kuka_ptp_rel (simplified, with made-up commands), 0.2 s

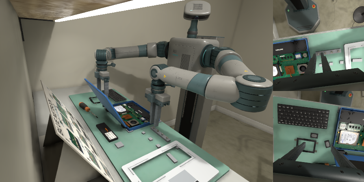R joints 78 43 -78 107 -97 95 63, 587 -222 72, 0 1 -100, 1 100 1, 114. L joints 80 45 -87 126 82 -91 81, 482 191 52, 0 0 -100, 0 100 0, 20. Torso joints 670. Base. Camera 955 699 462, -54 -77 -34, -83 55 6

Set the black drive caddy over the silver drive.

R: PTP_REL {A1 -0.04, A2 2.77, A3 -1.11, A4 -2.81, A5 -0.41, A6 -1.85, A7 -5.02}
L: PTP_REL {A1 0.06, A2 0.02, A3 0.04, A4 0.00, A5 0.09, A6 -0.03, A7 -0.02}
